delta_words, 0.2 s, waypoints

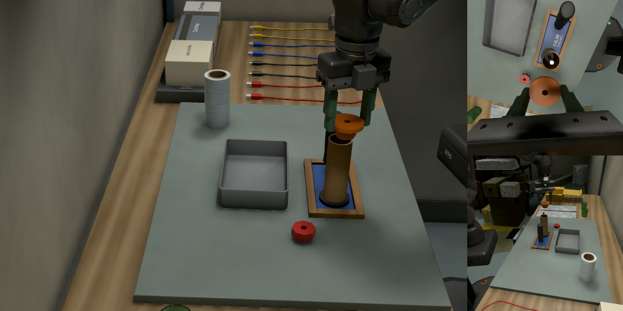R 197 531 991, 0 100 0, 94 0 34, 56. Camera 755, 0 52 85, 100 -1 0

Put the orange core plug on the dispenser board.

R left 1 down 30 near 46 tipaway 0 close 10
